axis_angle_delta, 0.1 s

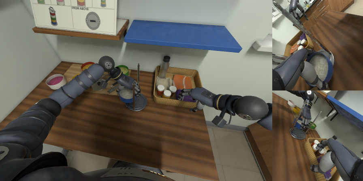R 427 -196 148, 18 17 -97, 72 65 24, 59, tips 15 10 125, 24 84 126, 7 84 126, -10 40 66, -21 39 60. L 489 110 81, 2 6 -100, 6 100 6, 96, tips 16 13 121, 21 -107 122, 4 -107 125, -13 -104 122, -28 -107 100. Base. Head 8 52. Camera 125 10 597, 61 9 -79, 14 -99 0

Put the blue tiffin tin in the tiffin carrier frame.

right position: 0.0 0.0 0.0; thumb: 0.0 0.0 0.0; index: 0.0 0.0 0.0; middle: 0.0 0.0 0.0; ring: 0.0 0.0 0.0; little: 0.0 0.0 -0.1
left position: -0.1 -1.6 -0.6; rotation: -0.87 -0.41 0.27 0.1; gripper: 9.0; thumb: -0.4 -1.3 0.2; index: -0.1 0.6 0.1; middle: 0.1 1.7 0.1; ring: 0.1 0.8 0.2; little: 0.0 0.0 0.0
base: 0.0 0.0 0.0
head: 0.1 0.0
